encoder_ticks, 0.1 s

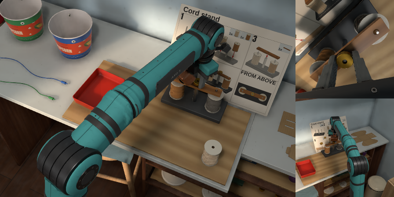R joints -6 11 82 0 86 -166, 773 71 140, 0 0 -100, -15 -99 0, 29. Camera 73 -390 1123, 42 43 -80, 72 -70 1
1983,2177,2979,2048,3032,160,29

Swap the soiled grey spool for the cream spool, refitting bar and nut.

1984,2177,2977,2048,3034,123,1
